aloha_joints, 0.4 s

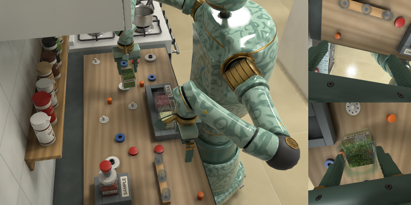R joints 111 29 -104 109 -110 96 -45, 429 -94 163, 1 0 -100, 100 8 1, 58. L joints 144 92 -115 131 157 -138 94, 301 397 240, -1 0 -100, 0 -100 0, 110. Torso joints 352. Base. Camera 499 969 1037, -12 -69 -71, -98 18 0
[2.514, 1.605, -2.014, 2.282, 2.739, -2.416, 1.644, 1.00, 1.933, 0.500, -1.807, 1.905, -1.913, 1.669, -0.794, 0.53, 0.352, 0.000, 0.000, 0.000]

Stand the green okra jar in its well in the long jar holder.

[2.511, 1.607, -2.018, 2.283, 2.729, -2.409, 1.638, 1.00, 1.901, 0.437, -1.703, 2.194, -1.959, 1.715, -0.373, 0.36, 0.353, 0.000, 0.000, 0.000]
